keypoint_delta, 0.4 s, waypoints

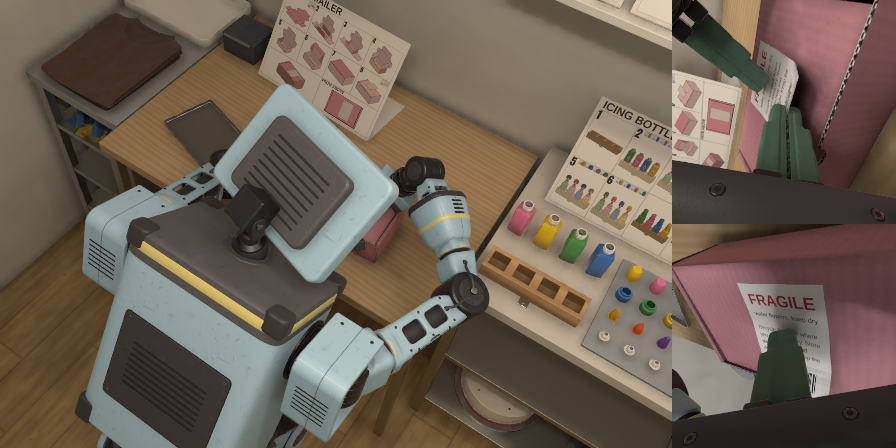R 170 1343 1032, -56 81 17, 70 57 -42, 0. L 125 1343 981, 44 50 74, -26 87 -42, 0. Base. Camera 1445, 6 81 58, 100 -7 0

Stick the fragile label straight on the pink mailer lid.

R497510494500499499500499499 L501496502496511494503488505 B500500500
